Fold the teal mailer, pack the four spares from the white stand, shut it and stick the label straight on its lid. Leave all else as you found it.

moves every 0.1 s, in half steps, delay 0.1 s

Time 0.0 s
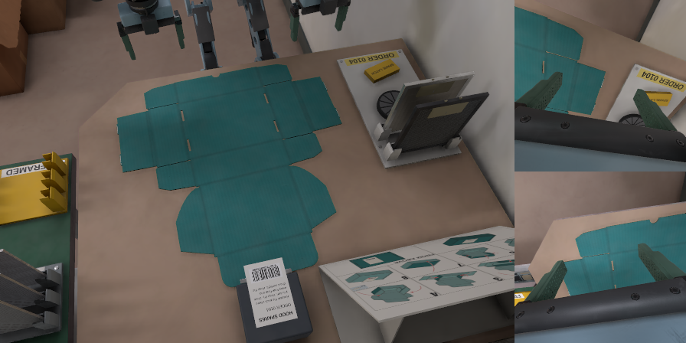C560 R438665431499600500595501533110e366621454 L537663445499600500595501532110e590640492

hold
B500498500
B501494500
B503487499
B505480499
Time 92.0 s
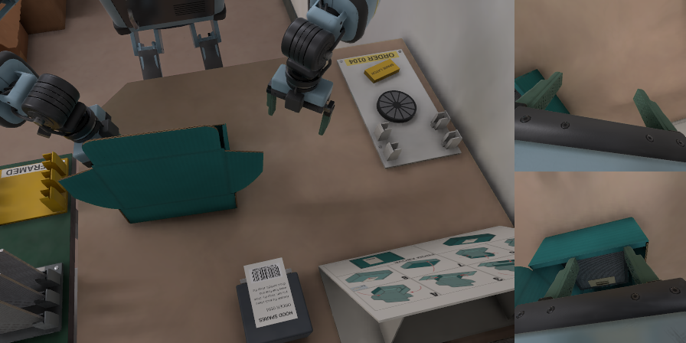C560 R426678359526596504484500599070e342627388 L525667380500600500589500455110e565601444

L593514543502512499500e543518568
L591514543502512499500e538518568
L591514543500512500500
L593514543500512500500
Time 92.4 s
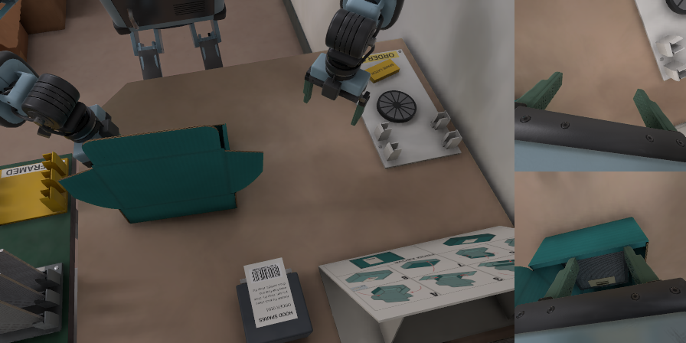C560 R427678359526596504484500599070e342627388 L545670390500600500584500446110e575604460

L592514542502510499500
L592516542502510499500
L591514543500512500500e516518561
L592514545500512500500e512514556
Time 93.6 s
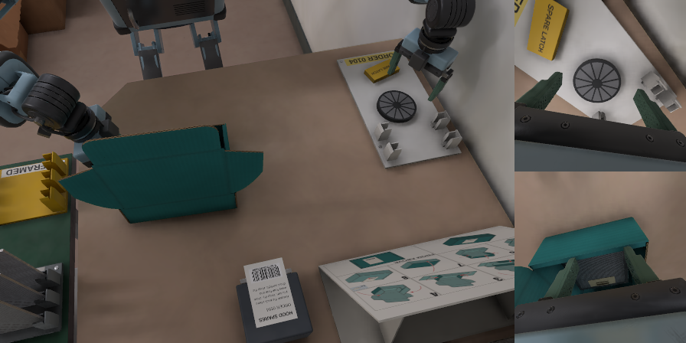C560 R427678359526596504484500599070e342627388 L597678416499600500570500429110e583616491

hold
L502524499
L504546499
L506556500
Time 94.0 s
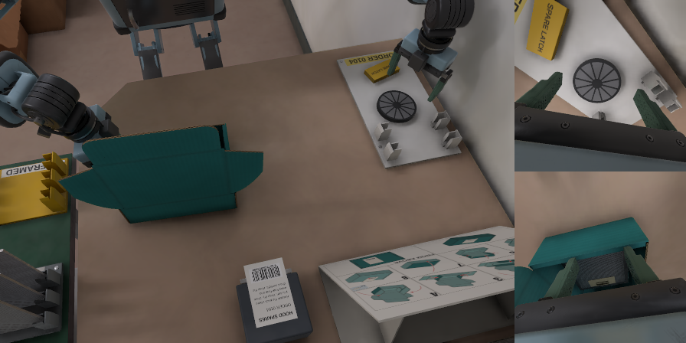C560 R426678359526596504484500599070e342627388 L597679416500600499570500429110e583617491

L506552500
L503546500
L499536498e502498490
L489524491
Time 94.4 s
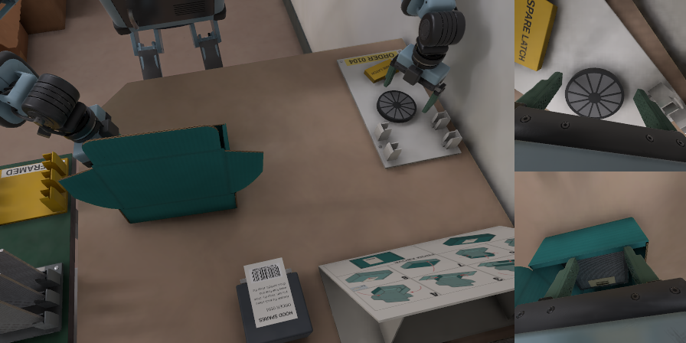C560 R427678359526596504484500599070e342627388 L598691416500600500570500429110e583619490

L480510480
L478506477
L478504477
L485504486
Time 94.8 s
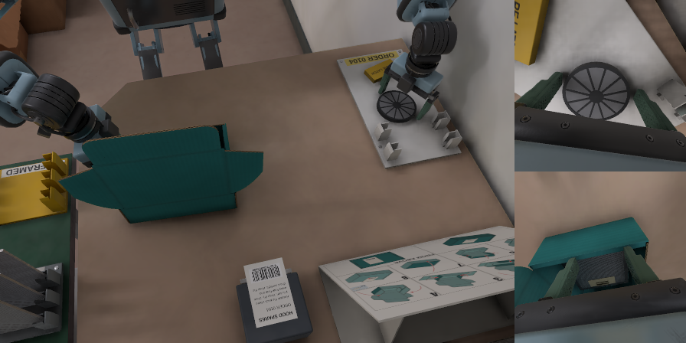C560 R427678359526596504484500599070e342627388 L594694413500600500570500429110e583618486

hold
hold
hold
L502500499500500500497
hold
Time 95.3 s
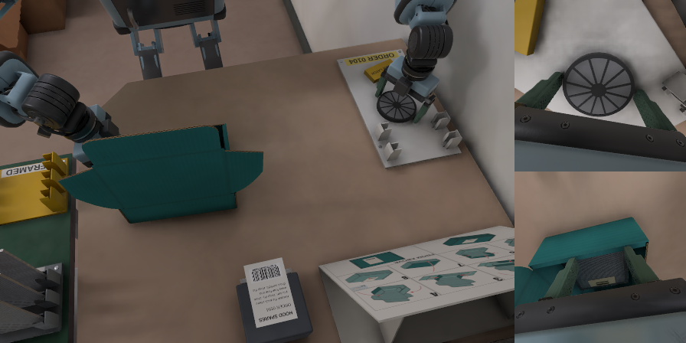C560 R427678359526596504484500599070e342627388 L593694411500600500570500429110e583617485

L500500497500500500497
hold
L499500498500500500497
hold
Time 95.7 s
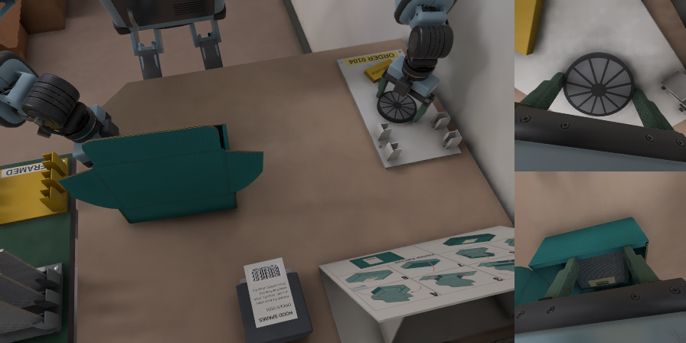C560 R427678359526596504484500599070e342627388 L593694411500600500570500429101e583617484

L500500500500500500497
hold
hold
hold
L500482497
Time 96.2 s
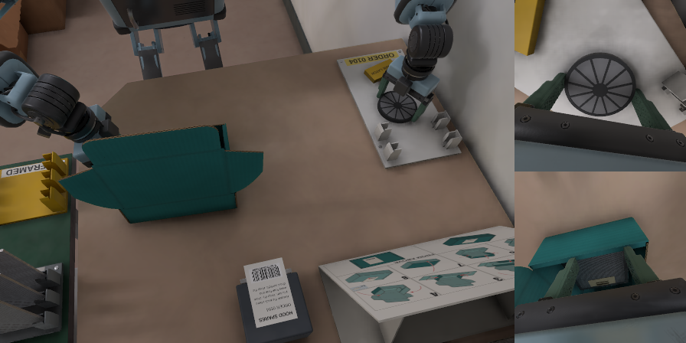C560 R427678359526596504484500599070e342627388 L593694411500600499570500429100e583617485

L500450497
L493428495502502499500
L481422490502504499500
L458436479501510502500
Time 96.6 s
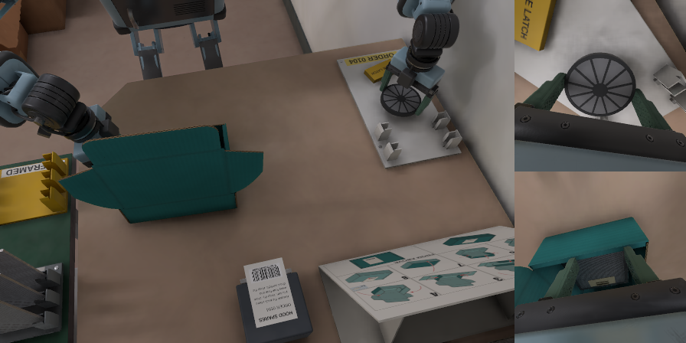C560 R427678359526596504484500599070e342627388 L592685411500600500570500428100e583616486

L429460467501516502500e495480473
L409480460500520500500e493478458
L403486455500520500500e489476448
L403490455500520500500e487476445
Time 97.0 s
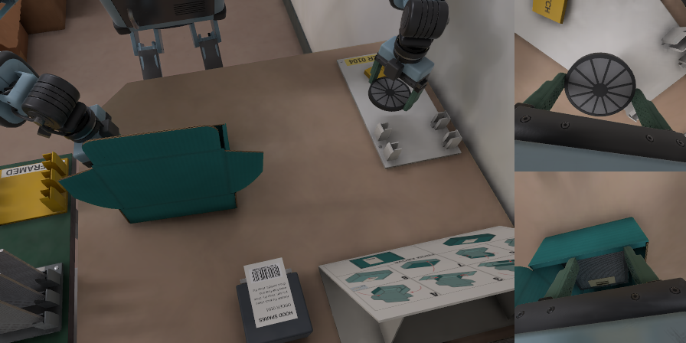C560 R427678359526596504484500599070e342627388 L578675405500600500562500421100e582612481

L403490455500522500500
L402490458500522500500
L401490456501520502500
L403490455501520502500e470480428
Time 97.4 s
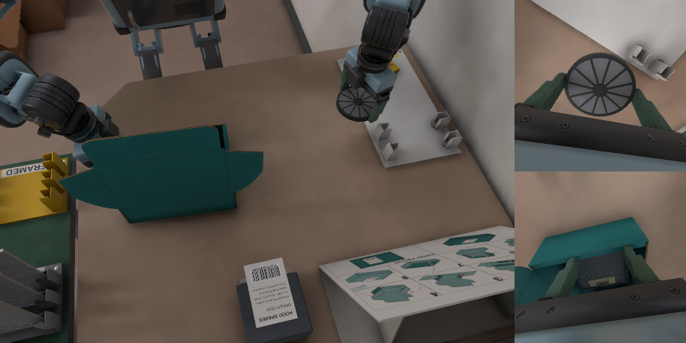C560 R427678359526596504484500599070e342627388 L557673395500600500549500413100e579608468

L404488454500520500500e465478429
L403488455498522501500e461480431
L402490458498522501500e455482430
L402490458500520500500
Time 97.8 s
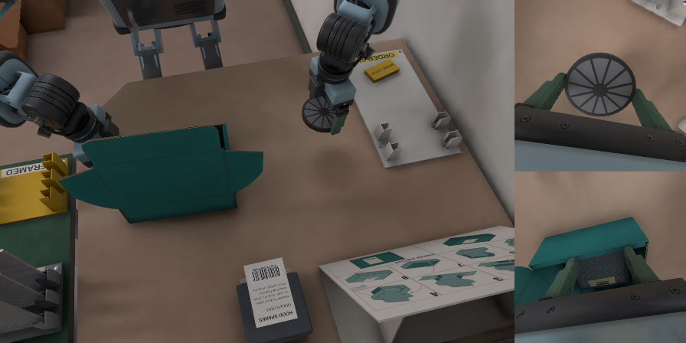C560 R427678359526596504484500599070e342627388 L536670386500600500534500406100e571603453

L401492456500518500500
L402494458500514500500
L401494462500512500500e438490437
L398496464500510500500e433488441
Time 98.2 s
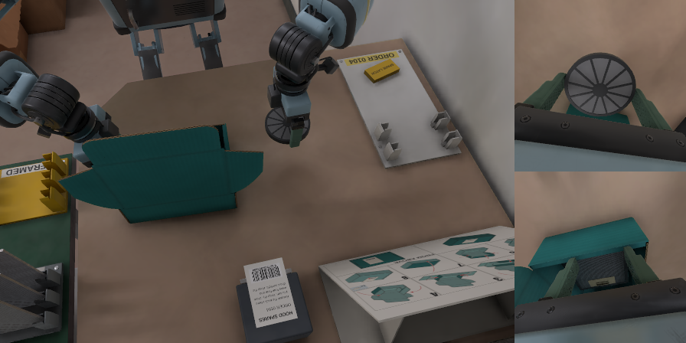C560 R427678359526596504484500599070e342627388 L515668377500600500522500402100e560601437

L399498466498506501500e430494444
L397502467e429500448
L399502469e421502449
L399502469e418502455
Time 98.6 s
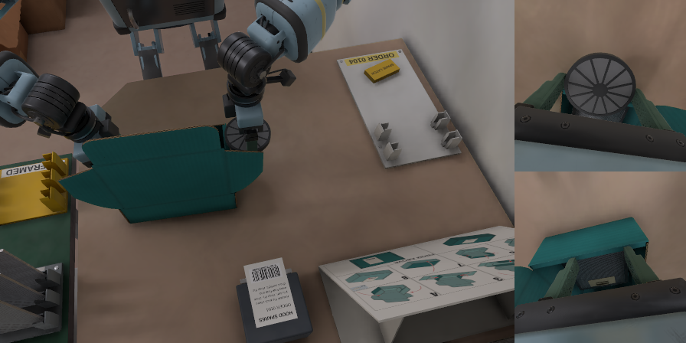C560 R427678359526596504484500599070e342627388 L492668369500600500517500401100e544600425

L397504470
L397504470
L397508470
L413524473e414518474
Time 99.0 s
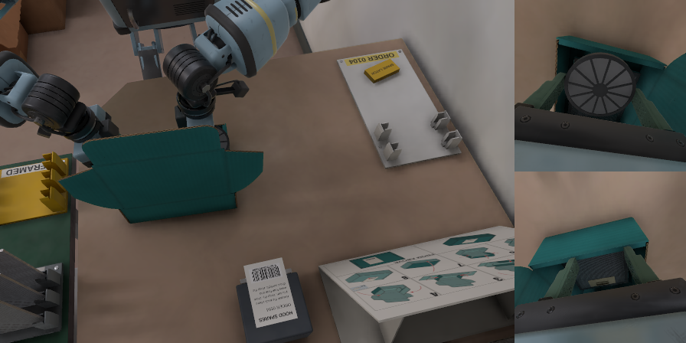C560 R427678359526596504484500599070e342627388 L470668363500600500517500401100e526602415

L436550478
L464570483
L486580491
L498574494
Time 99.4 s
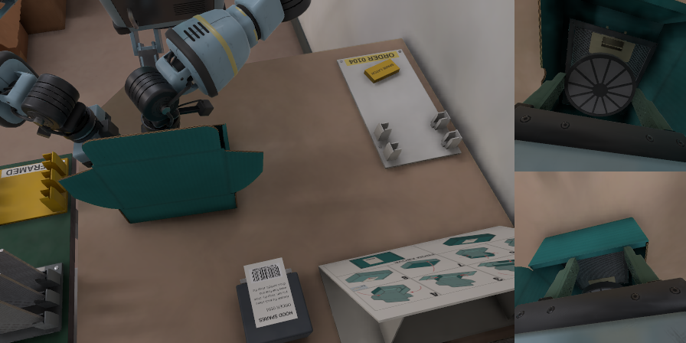C560 R426678359526596504484500599070e342627388 L456678358500600500517500401100e510609410

L500560497
L500538497e497514500
L502516499
hold
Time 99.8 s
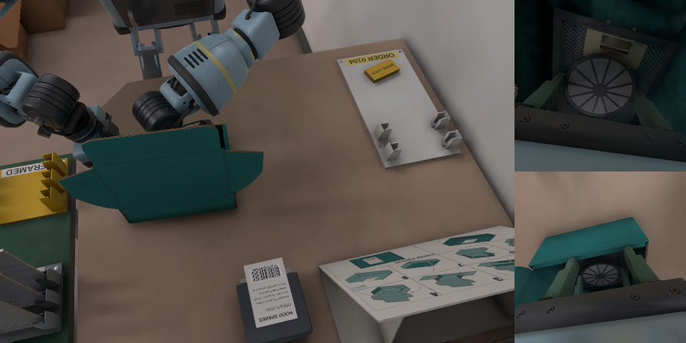C560 R427678359526596504484500599070e342627388 L455691358500600500517500401100e509616409

hold
hold
L499502498500502500510
hold
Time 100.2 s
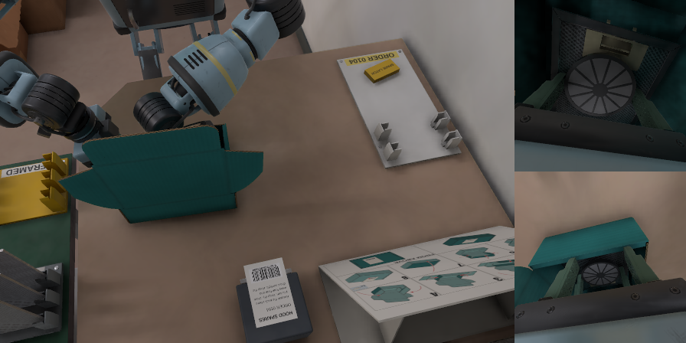C560 R427678359526596504484500599070e342627388 L455691358500600500517500401100e509616409

hold
L502500499
L504476502
L507432505
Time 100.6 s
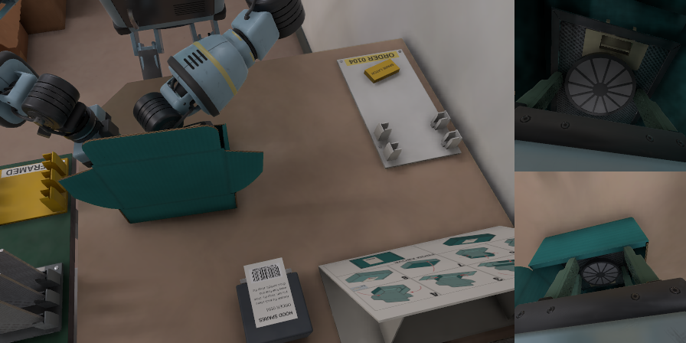C560 R427678359526596504484500599070e342627388 L455691358500600500516500401110e509616409

L516404510500498500500
Re498504501 L530402513e537436515
L553426518502494499500
L582458521502490499500
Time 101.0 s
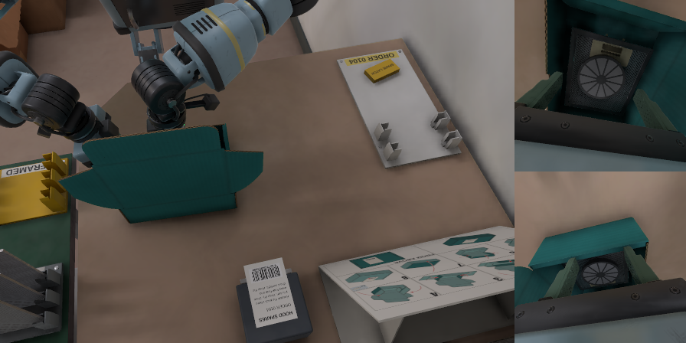C560 R426678359526596504484500599070e342627388 L460671360500600499517499401110e515606411

L603484524501488502500
L608494523501488502500e592484539
L606496525502490499500
L603496524502490499500
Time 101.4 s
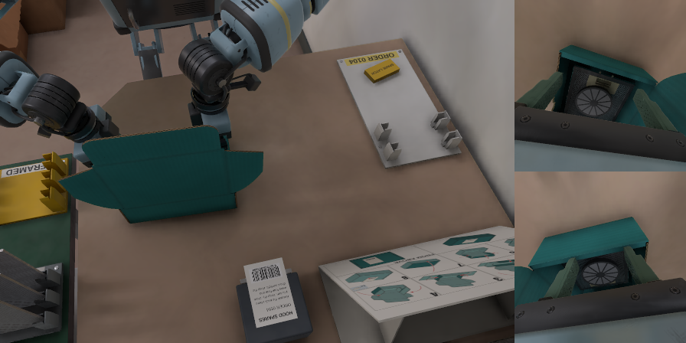C560 R427678359526596504484500599070e342627388 L482667366499600500526500403110e534600419

L606498527502488499500e580494552
L606498530500488500500e574494555
L602500538500490500500e576498564
L597504545503492500500e573508566
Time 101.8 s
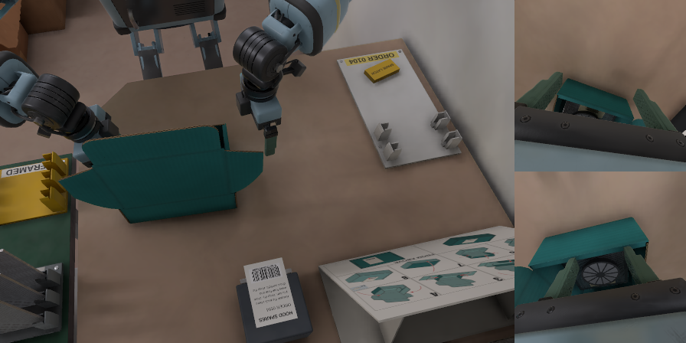C560 R426678359526596504484500599070e342627388 L505666373500600499534499406110e551599430

L593506555503492500500e569510570
L589510563500494500500e565508578
L585512567500496500500
L580514571502496499500
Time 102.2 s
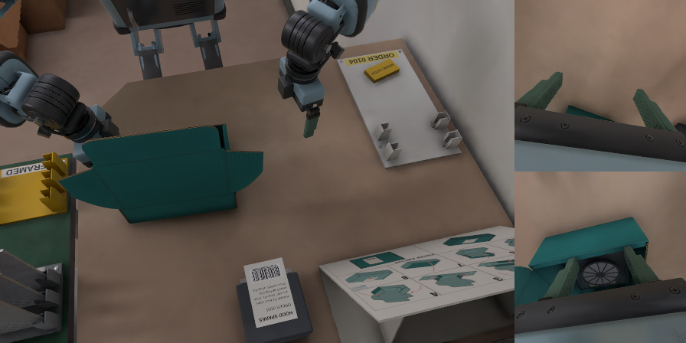C560 R427678359526596504484500599070e342627388 L525668386499600499538500408110e566600446

L580512571502496499500
L580512571500496500500
L579514569500496500500e537522598
L580514571502496499500
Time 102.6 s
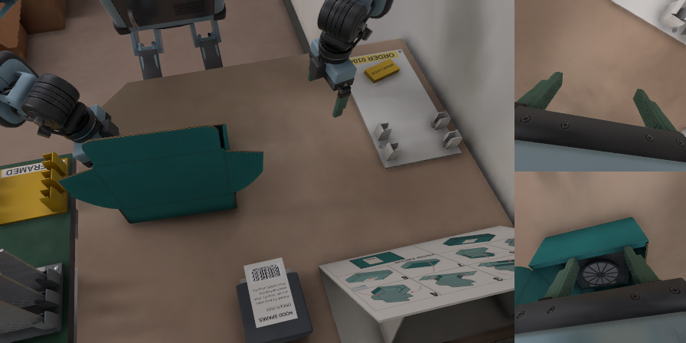C560 R427678359526596504484500599070e342627388 L542670402500600499541499409110e578606466

L579512572503496500500
L580514571503496500500
L580514571500496500500
L580514571500496500500
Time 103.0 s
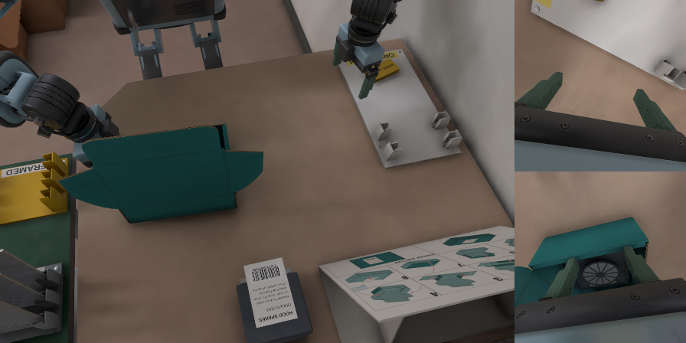C560 R427678359526596504484500599070e342627388 L559673418500600500544500410110e583613488

L580514571502494499500
L580514571
L580512571502496499500
L580512571500496500500
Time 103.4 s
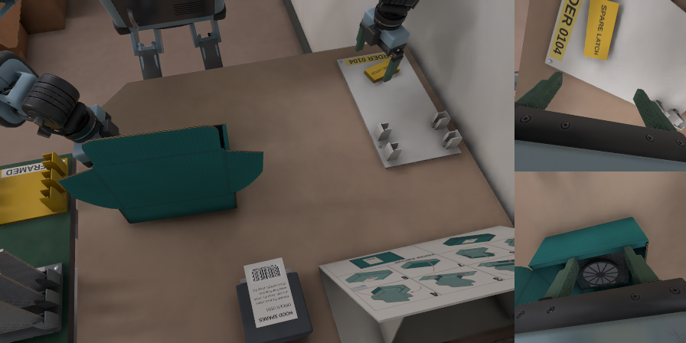C560 R427678359526596504484500599070e342627388 L577676434500600500547500412110e582622508

L563510554500496500500
L531506526
hold
hold
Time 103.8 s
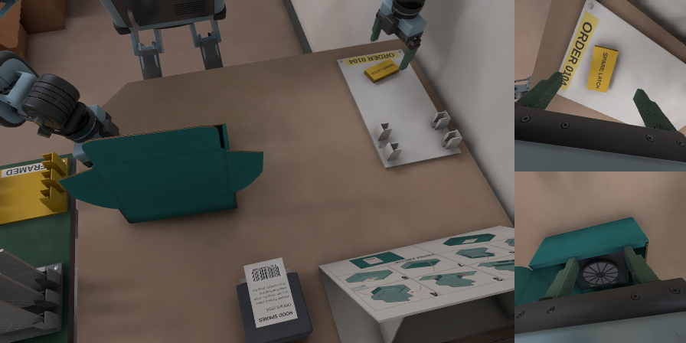C560 R427678359526596504484500599070e342627388 L587678444500600500549500413110e578627520

hold
hold
L502526499500500500460
L502552499500500500460
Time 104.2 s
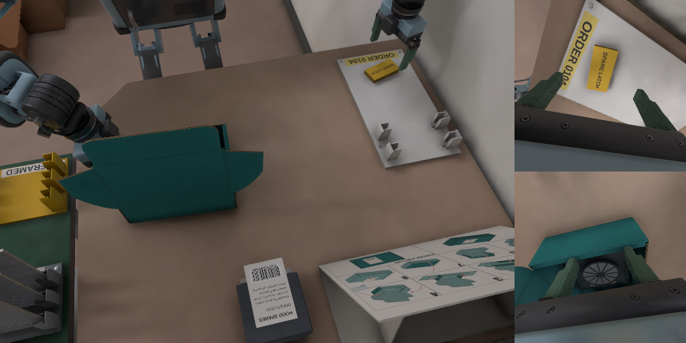C560 R426678359526596504484500599070e342627388 L587678443500600500549500413107e578627520

L503558500500498500460
L502552499500498500472e500504497
L502546499e500506497
L502540499
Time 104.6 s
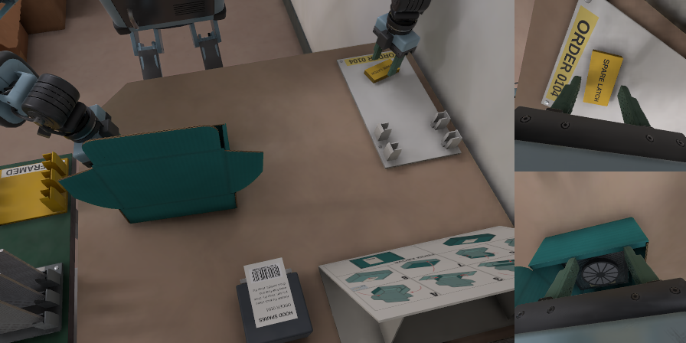C560 R427678359526596504484500599070e342627388 L587690443500600500549500413057e578627519

L499524498
hold
hold
hold
L502500499500500500497
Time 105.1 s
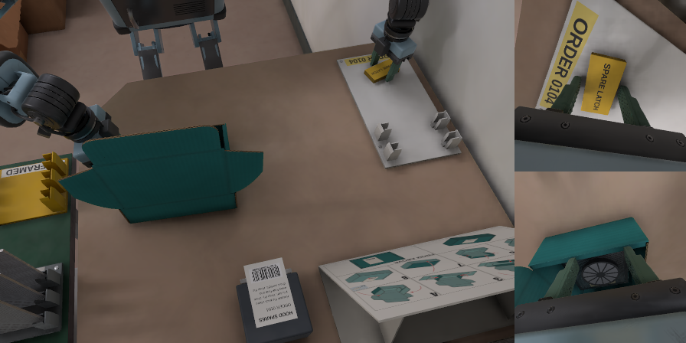C560 R427678359526596504484500599070e342627388 L587694443500600500549500413057e578627519

hold
hold
L499500498500500500497
hold
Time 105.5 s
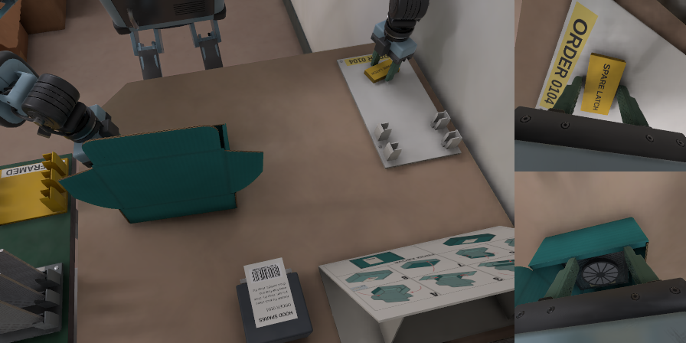C560 R427678359526596504484500599070e342627388 L588694443500600500549500413051e578627519

L500500500500500500497
hold
L502500499500500500497
hold
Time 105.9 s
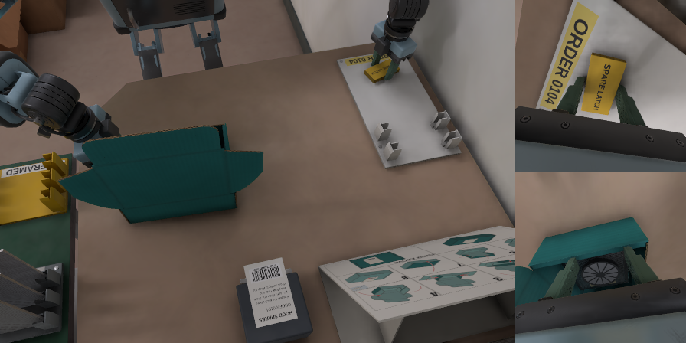C560 R427678359526596504484500599070e342627388 L587694444500600500549500413045e578628519

L499500498500500500497
hold
hold
L502484499
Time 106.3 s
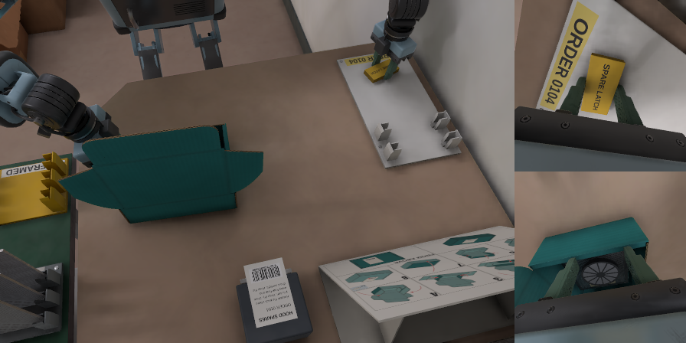C560 R427678359526596504484500599070e342627388 L587694444500600499549500413043e578628519

L502452499
L493428492
L484422485502502499500
L467436468502506499500
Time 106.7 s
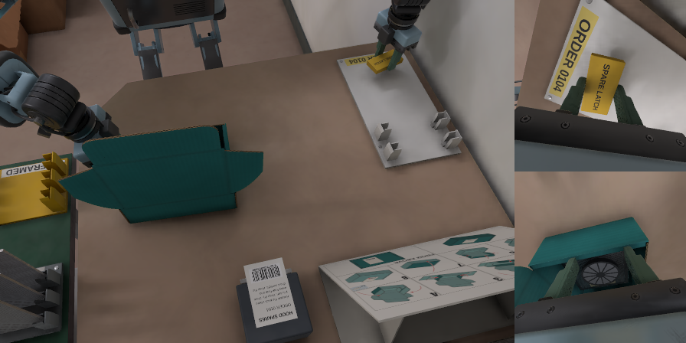C560 R427678359526596504484500599070e342627388 L587683443500600499549499413043e578627520

L443460446501508502500
L428480433501510502500
L421490428500510500500
L420492429500510500500
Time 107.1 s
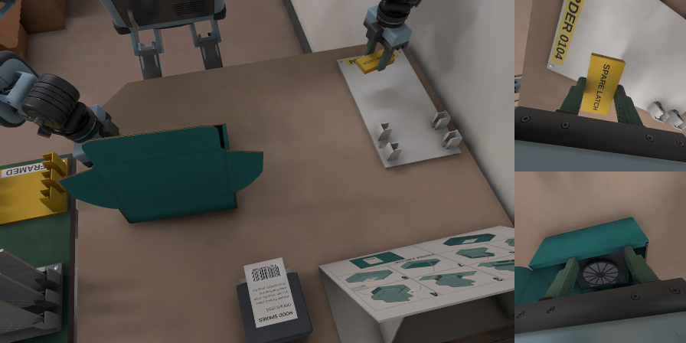C560 R427678359526596504484500599070e342627388 L574675431500600500543500410043e581622510

L421492431500510500500
Re498508501 L420492429500510500500e499462408
L423490429500510500500e493458403
L421488428498510501500e487460405
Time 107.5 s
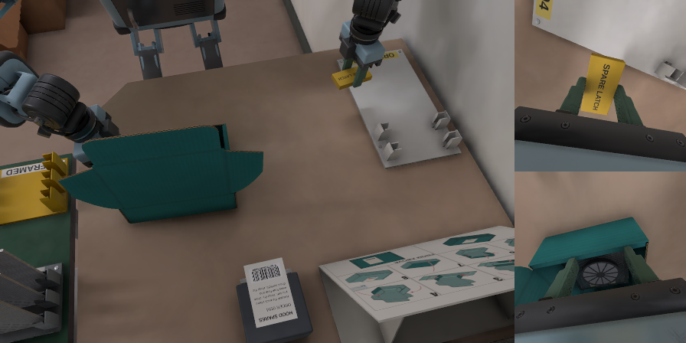C560 R427678359526596504484500599070e342627388 L557673416501600500537500407043e583615490

L423492429500510503500
L423492429500510500500
L421490428500510500500
L421490428500510500500
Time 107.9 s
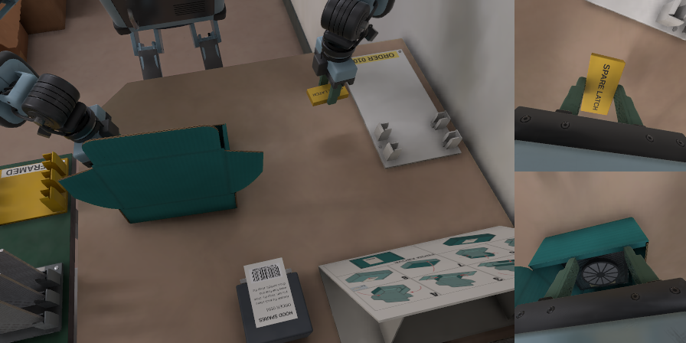C560 R427678359526596504484500599070e342627388 L540671400500600500530500404043e579608469

L421492428498512501500e454480410
L421492431498510501500e448476415
L420492435500508500500
L415494436500508500500
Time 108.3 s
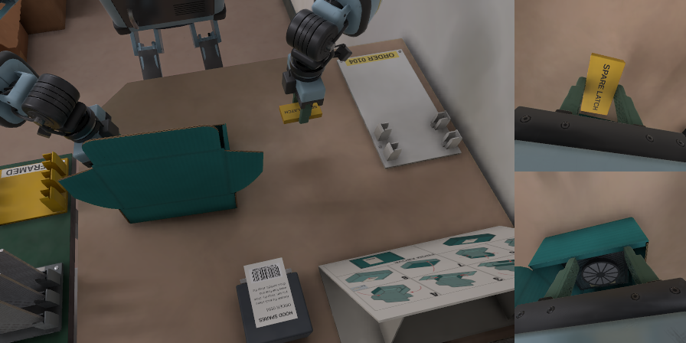C560 R427678359526596504484500599070e342627388 L523669385500600500522500402043e569603449

L411496440500508500500
L407496448498506501500e430492431
L405498455498504501500
L403500462
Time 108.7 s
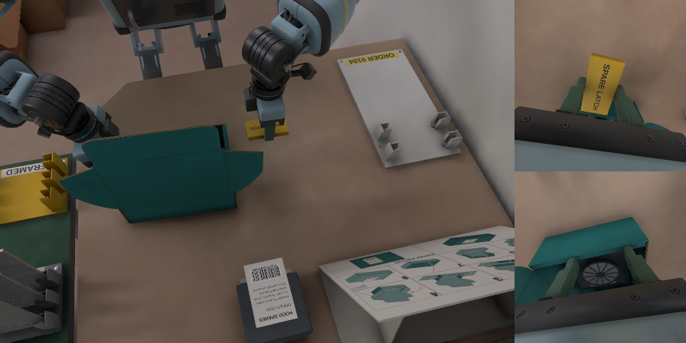C560 R427678359526596504484500599070e342627388 L503668373500600500517500401043e555602432

L402502466
L399502469e418498452
L397504470e415498457
L397504470e411502461
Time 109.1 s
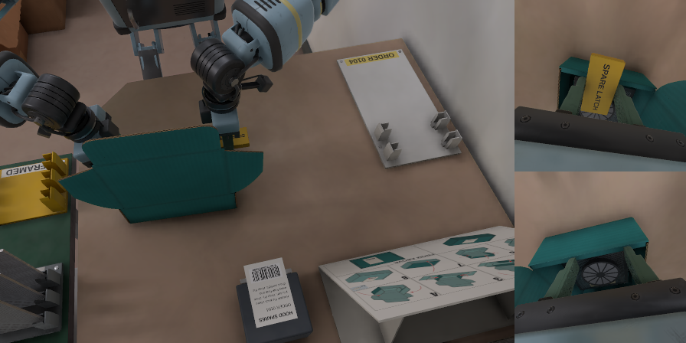C560 R427678359526596504484500599070e342627388 L481668366500600500517501401043e538602420

L400504470499500498500
L408514471
L421534473
L445556479
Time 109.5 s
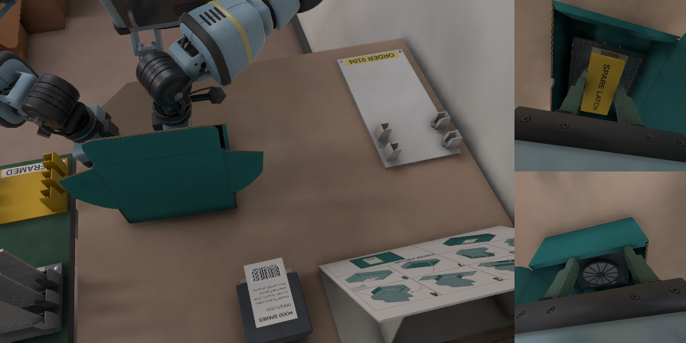C560 R426678359526596504484500599070e342627388 L460670360500600500517500401043e518604412

L475570487
L496570493e492534497
L502560496e496524498
L500538500
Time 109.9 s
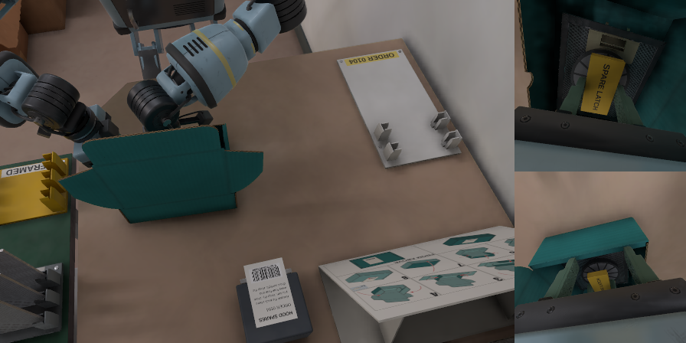C560 R427678359526596504484500599070e342627388 L455684358500600500517500401043e510613410

L500518500
hold
hold
hold
R499516498498500501497 L500500500500500500514
